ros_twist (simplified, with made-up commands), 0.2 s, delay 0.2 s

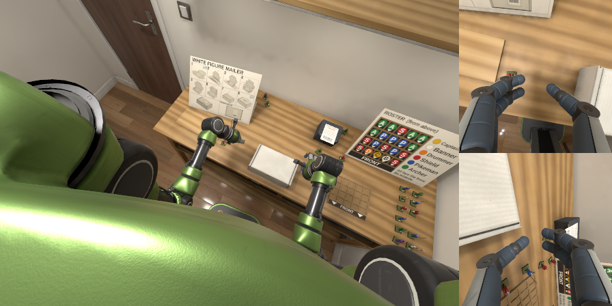R 510 -220 132, 68 3 -74, 73 -11 67, 20, tips 0 -19 146, 12 18 147, -12 18 147. L 495 161 118, 34 0 -94, 1 -100 0, 34, tips 0 26 146, 12 -25 147, -12 -25 147. Base. Head 22 67. Camera 86 22 948, 36 15 -92, 37 -93 0

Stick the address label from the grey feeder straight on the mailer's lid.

right_twist: {linear: {x: 0.192, y: -0.133, z: -0.031}, angular: {x: -0.11, y: 0.02, z: -0.15}}
right_gripper: {position: 0.020}
right_thumb: {thumb_x: 0.000, thumb_y: 0.000, thumb_z: 0.000}
right_index: {index_x: 0.000, index_y: 0.000, index_z: 0.000}
right_middle: {middle_x: 0.000, middle_y: 0.000, middle_z: 0.000}
left_twist: {linear: {x: 0.000, y: 0.000, z: 0.000}, angular: {x: 0.00, y: 0.00, z: 0.00}}
left_gripper: {position: 0.034}
left_thumb: {thumb_x: 0.000, thumb_y: 0.000, thumb_z: 0.000}
left_index: {index_x: 0.000, index_y: 0.000, index_z: 0.000}
left_middle: {middle_x: 0.000, middle_y: 0.000, middle_z: 0.000}
cmd_vel: {linear: {x: 0.000, y: 0.000}, angular: {z: 0.00}}
head: {pan: 0.00, tilt: 0.00}
